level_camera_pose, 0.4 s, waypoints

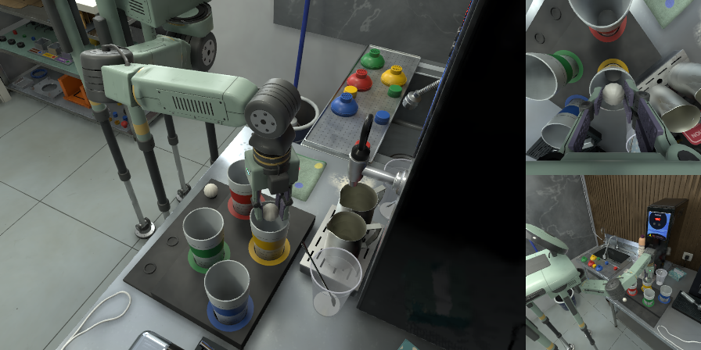R 15 609 475, 0 100 0, 96 0 30, 33. Base. Camera 1578, 0 73 68, 100 0 0
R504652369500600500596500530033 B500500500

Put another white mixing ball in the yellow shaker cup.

R504652369500600500596500529052
